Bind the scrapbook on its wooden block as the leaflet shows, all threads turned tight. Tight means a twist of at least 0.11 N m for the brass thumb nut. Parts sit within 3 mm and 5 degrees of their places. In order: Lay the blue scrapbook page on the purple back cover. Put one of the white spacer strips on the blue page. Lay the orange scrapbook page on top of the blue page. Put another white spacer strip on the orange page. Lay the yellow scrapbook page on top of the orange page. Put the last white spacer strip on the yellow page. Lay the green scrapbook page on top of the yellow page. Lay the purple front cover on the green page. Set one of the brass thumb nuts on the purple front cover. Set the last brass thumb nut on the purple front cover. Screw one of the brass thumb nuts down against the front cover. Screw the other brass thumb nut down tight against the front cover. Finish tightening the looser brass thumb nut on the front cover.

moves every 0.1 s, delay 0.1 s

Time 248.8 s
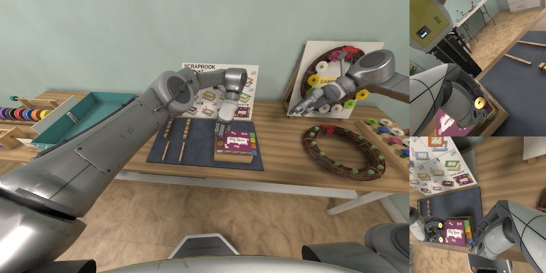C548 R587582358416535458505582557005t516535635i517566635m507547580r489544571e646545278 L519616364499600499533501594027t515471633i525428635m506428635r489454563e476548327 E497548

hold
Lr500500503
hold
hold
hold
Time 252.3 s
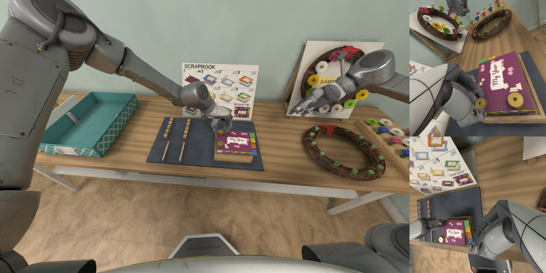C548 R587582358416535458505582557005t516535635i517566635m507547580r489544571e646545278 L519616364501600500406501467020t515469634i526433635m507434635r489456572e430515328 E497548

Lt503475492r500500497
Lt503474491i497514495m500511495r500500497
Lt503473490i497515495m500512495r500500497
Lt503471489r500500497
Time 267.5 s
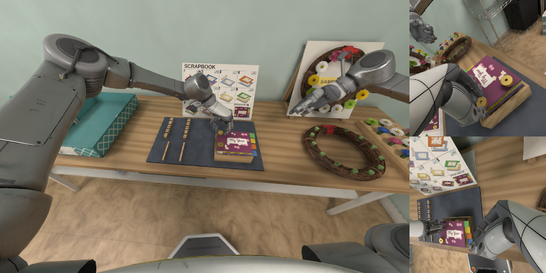C548 R587582358416535458505582557005t516535635i517566635m507547580r489544571e647545277 L519616363501600500403501523017t516468633i525432636m506437635r488453560e427532332 E497548

Lt500499500i500499500m501499500
Lt500499500i500499500m500499500
Lt500503500i500495500m500495500
Lt499504500i500494500m500492500r500502505
Li500496500r500501505
Lt500501500r501501506
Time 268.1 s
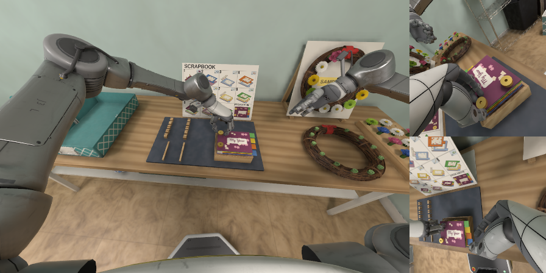C548 R587582358416535458505582557005t516535635i517566635m507547580r489544571e647545278 L519616363501600500403501523026t515471634i525427635m507431635r488454561e427532332 E497548

Lt500499500r501501506
Li500501500m500500501
Lr500502504
Lm500501500r500501502
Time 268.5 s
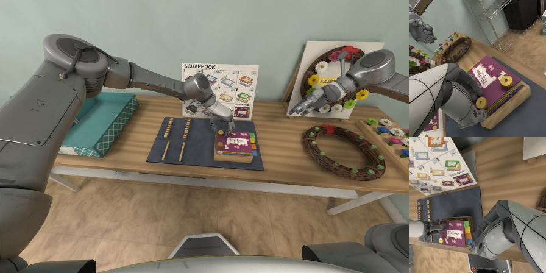C548 R587582358416535458505582557005t516535635i517566635m507547580r489544571e646545278 L519616363501600500403501523029t515472634i525426635m507427635r489456569e427532332 E497548

hold
Li500501500
hold
L499497498500499500500t500502500i500498500m500497500
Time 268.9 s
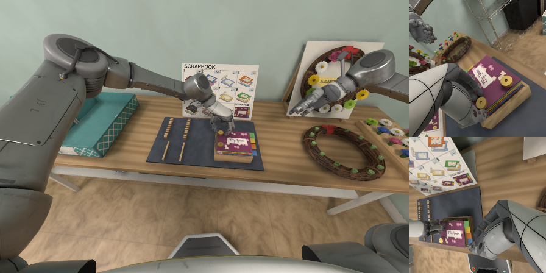C548 R587582358416535458505582557005t516535635i517566635m507547580r489544571e646545278 L519616363501600500403501523028t515471634i525427636m507428635r489457571e427532332 E497548

L498492497500496500500
L498488496501489500500m500498500
L498487497501480500500
L499490497500471500500
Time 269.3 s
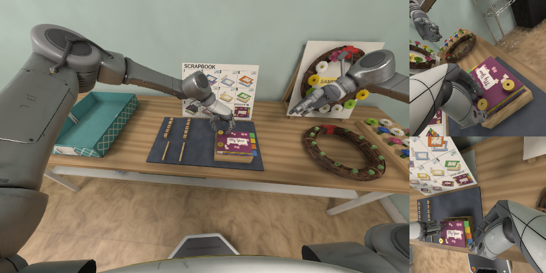C548 R587582358416535458505582557005t516535635i517566635m507547580r489544571e646545277 L519613363500600500401500512032t515473634i525425636m507425635r489457571e425528331 E497548

L499494494500462500500
L500496488500457500500
L500497480500456500500
L499498474500456500500e565440472
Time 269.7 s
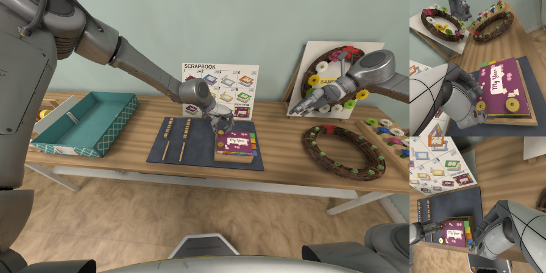C548 R587582358416535458505582557005t516535635i517566635m507547580r489544571e647545277 L519611359501600499410500456032t515473634i525425636m507425635r489457571e431509326 E497548

L497498472501455500500e564454471
L494499474501455501500e557470474
L493501477501456501500e549483479
L495502482501456502500e541496487
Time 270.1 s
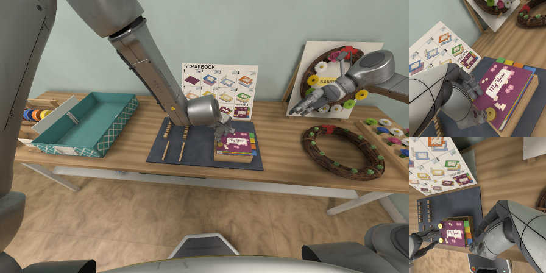C548 R587582358416535458505582557005t516535635i517566635m507547580r489544571e646545278 L518610349502600500456501410032t515473634i525425636m507425635r489457571e454488315 E497548

L497503489500455502500e531508497
L499505493500455501500e521520508
L500508496500456501500e512533518
L500511497500456501500e509542523
